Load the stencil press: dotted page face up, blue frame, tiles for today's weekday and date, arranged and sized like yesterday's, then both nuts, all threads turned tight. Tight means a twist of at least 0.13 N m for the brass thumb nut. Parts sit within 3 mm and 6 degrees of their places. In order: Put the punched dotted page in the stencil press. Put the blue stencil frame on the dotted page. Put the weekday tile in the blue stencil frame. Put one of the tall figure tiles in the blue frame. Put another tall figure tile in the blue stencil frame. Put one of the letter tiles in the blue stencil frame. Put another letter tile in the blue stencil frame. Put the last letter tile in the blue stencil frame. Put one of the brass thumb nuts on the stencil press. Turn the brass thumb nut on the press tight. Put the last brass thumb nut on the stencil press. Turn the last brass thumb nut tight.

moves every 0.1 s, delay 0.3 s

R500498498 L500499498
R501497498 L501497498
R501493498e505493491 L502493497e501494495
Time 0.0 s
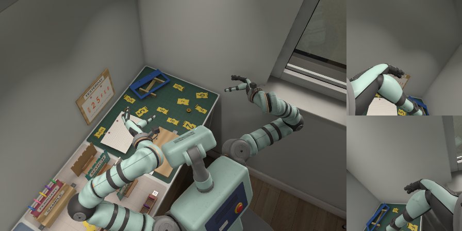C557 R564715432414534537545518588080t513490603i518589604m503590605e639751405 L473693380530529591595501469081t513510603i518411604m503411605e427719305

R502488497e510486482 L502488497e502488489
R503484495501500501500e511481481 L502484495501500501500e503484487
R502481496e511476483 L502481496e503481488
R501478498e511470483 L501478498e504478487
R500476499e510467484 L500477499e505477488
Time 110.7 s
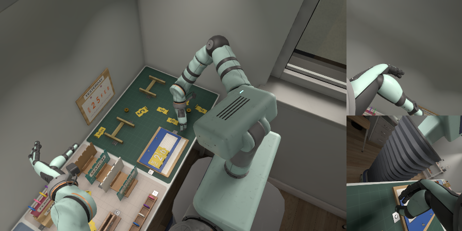C557 R513783420497600502509502400012t513526604i520551605m505552605e547677447 L425652327502528596600501497081t513510603i518411604m503411605e461668217

R525502545504469493500e500512501
R523505541503472493500e500515501
R518506533503477494500e497513500
R514508524502483495500e495511499
R509507514502490497500e497511500
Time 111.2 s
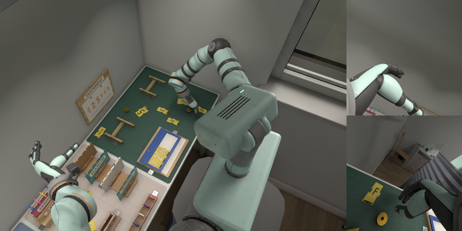C557 R529784448506599510569504427012t513526604i520551605m505552605e550681448 L425652327502528596600501497081t513510603i518411604m503411605e461668217

R504505505501495498500e500509500
R501502501e499503499
Re498501499
hold
hold
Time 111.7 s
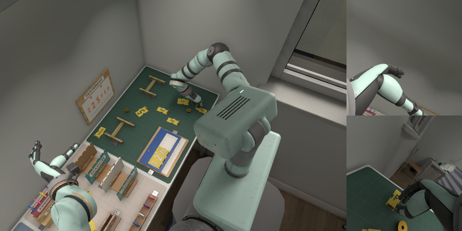C557 R534788458510599514583500444012t513526604i520551605m505552605e550687448 L425652327502528596600501497081t513510603i518411604m503411605e461668217

R501502501
R502506503
R502510504
R502512504500500501500
R502508502
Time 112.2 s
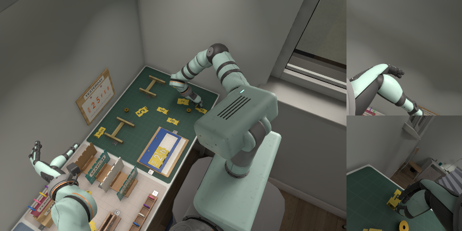C557 R534789458510599514583500444012t513526604i520551605m505552605e549688448 L425652327502528596600501497081t513510603i518411604m503411605e461668217

R502504501
R501501500
hold
Ri500499500m500498500
Rt500503500i500496500m500496500
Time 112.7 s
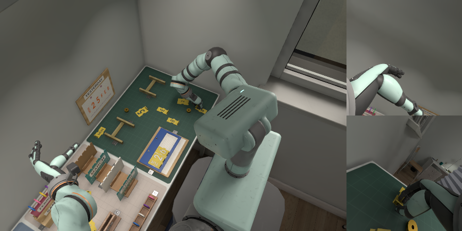C557 R535794460509599514583500444012t513526604i520551605m505552605e548692448 L425652327502528596600501497081t513510603i518411604m503411605e461668217

Rm500496500
Ri500496500m500496500
Rt500503500i500496500m500496500
Ri500496500m500496500
Rt500503500i500496500m500495500
Rt500503501i500496500
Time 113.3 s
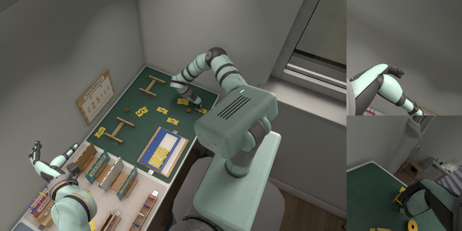C557 R535794460509599514583500444006t513529604i520547605m505547605e548692448 L425652327502528596600501497081t513510603i518411604m503411605e461668217

Rt500502499i500499499m500500499
Rt500506497i499498498m500499498
Rt501507497m500498498
R501498500t501507498i499497499m500496498
R501496499
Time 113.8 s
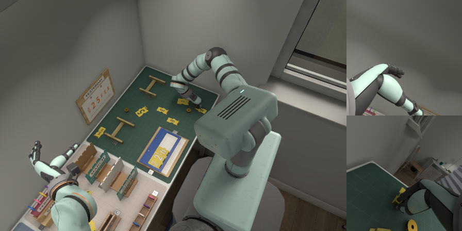C557 R535794460509599514583500444000t513530605i520543606m505543606e548692448 L425652327502528596600501497081t513510603i518411604m503411605e461668217

R501492499
R501487499
R501484499m499497499
R500483500
R501486500
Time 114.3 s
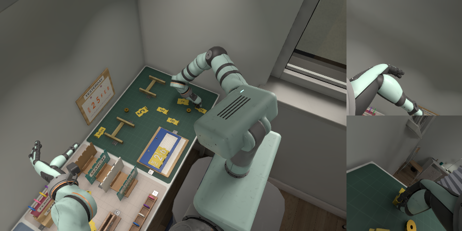C557 R535792460509599514583500445000t513532604i520544605m506544605e548691448 L425652327502528596600501497081t513510603i518411604m503411605e461668217

R501490499
hold
hold
hold
R498496496500503500500
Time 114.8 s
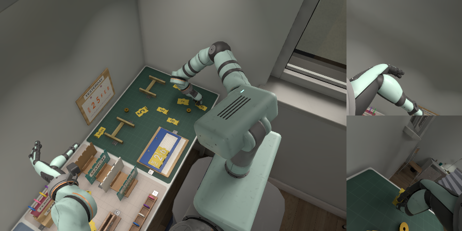C557 R535785460509599514583500444000t513532604i520544605m505544605e551685449 L425652327502528596600501497081t513510603i518411604m503411605e461668217

R495493491500507501500
R491492481500514503500
R486492471500521505500
R482493464499528506500
R478495457498533506500
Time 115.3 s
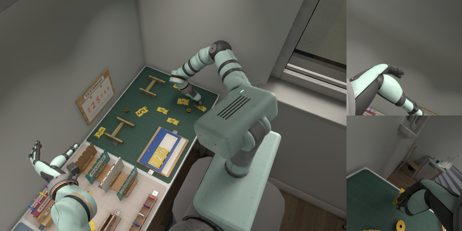C557 R533783457509599513578501438000t513532604i520544605m505544605e551685449 L425652327502528596600501497081t513510603i518411604m503411605e461668217

R476498454498535506500
R476499454498536506500
R478498457497536505500
R480498460496537505500e512502501
R484499466496537505500
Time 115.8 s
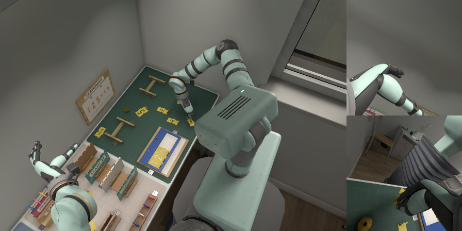C557 R523782437505599509538506408000t513532604i520544605m505544605e558684450 L425652327502528596600501497081t513510603i518411604m503411605e461668217

R487499474497536504500
R490499480496536504500
R492499484496537504500
R494499485496537503500
R494498485495536502500
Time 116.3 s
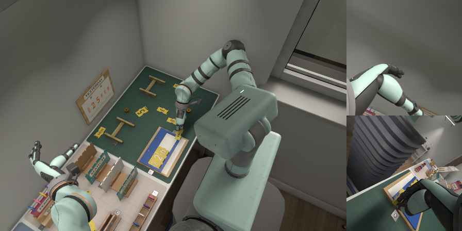C557 R511782417501600501463501407000t513532604i520544605m505544605e565685450 L425652327502528596600501497081t513510603i518411604m503411605e461668217

R493498484494536502500
R492498484494536501500
R493499486495536500500
R494499487495535500500e493515500
R495500487495535499500e499525500
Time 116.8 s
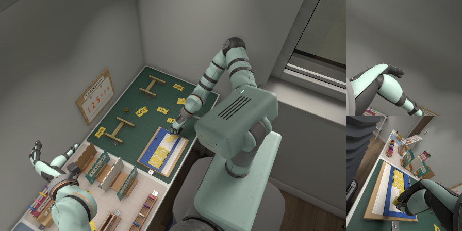C557 R507781408495600493412492453000t513532604i520544605m505544605e564682450 L425652327502528596600501497081t513510603i518411604m503411605e461668217

R495502487494535499500e493528499
R494505488494532499500e487529497
R493508489495528499500e486530496
R494508490496521499500
R496508493498513499500
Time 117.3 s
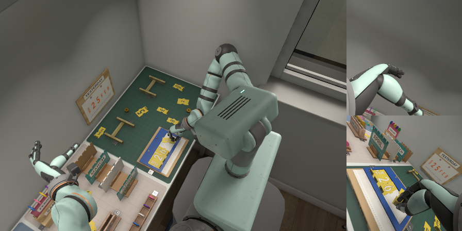C557 R503783400491599486402494520000t513532604i520544605m505544605e558689450 L425652327502528596600501497081t513510603i518411604m503411605e461668217

R498505496499507500500
R500503499
Rt499506498
R500499500
hold
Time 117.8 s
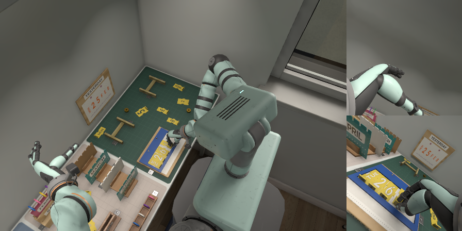C557 R500787396488598483412498547000t513532604i520544605m505544605e553702447 L425652327502528596600501497081t513510603i518411604m503411605e461668217

hold
hold
hold
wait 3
R502499500
hold
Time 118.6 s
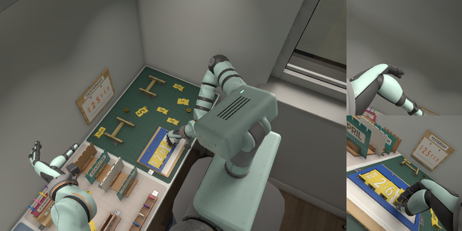C557 R500787397488598483412497547000t512532604i520544605m505544605e552702447 L425652327502528596600501497081t513510603i518411604m503411605e461668217

R501499500
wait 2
R500499497499500499500
R498500495498501498500
R498501496
R498502498
R499503499t501506498
R499502500
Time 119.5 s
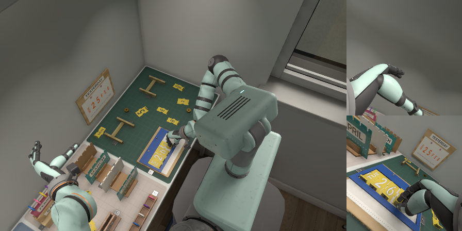C557 R499788396489598482412499548000t512532604i520544605m505544605e551703447 L425652327502528596600501497081t513510603i518411604m503411605e461668217

R500501500501499502500
R502501500502498504500
R502501499502499503500
R502501499501500502500
R502500499
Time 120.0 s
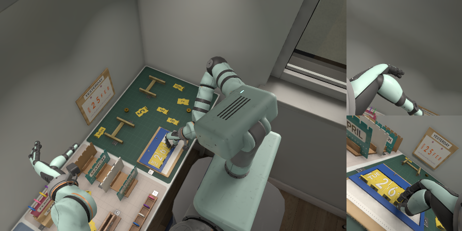C557 R498789395489598482412498547000t513532604i520544605m505543605e551704446 L425652327502528596600501497081t513510603i518411604m503411605e461668217

R502499499500500501500
hold
hold
R501499500
hold
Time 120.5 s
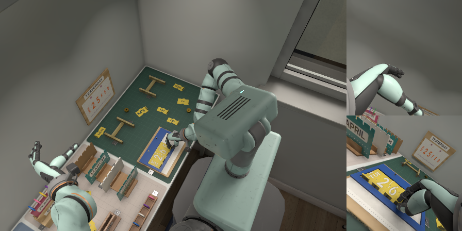C557 R499790395485598484412494547000t513532604i520544605m505543605e552707446 L425652327502528596600501497081t513510603i518411604m503411605e461668217

hold
Rt501505499m500498499
Rt500502500i500499500m500499500
R501498500t500499500i500501500m500501500
Rt500499500i500501500m500501500e497498500
R501499500t500498500i500502500m500502500
Rt500498500i500503500m500503500
